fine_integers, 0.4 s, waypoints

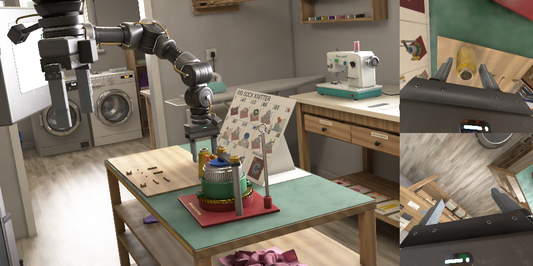R 396 -494 427, 0 0 -100, 0 100 0, 110. L 506 411 87, 0 0 -100, -88 -47 0, 62. Base. Camera 676 -1294 557, -10 97 -22, 99 8 -10
39634,-49390,42659,-3,-31414,-8,11000,50587,41080,8737,-26920,16145,-5,6213,0,0,0

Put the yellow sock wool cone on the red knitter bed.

39622,-49364,42672,-6,-31417,-2,11000,50621,41098,8738,-26925,16143,-4,3356,-3,3,-2
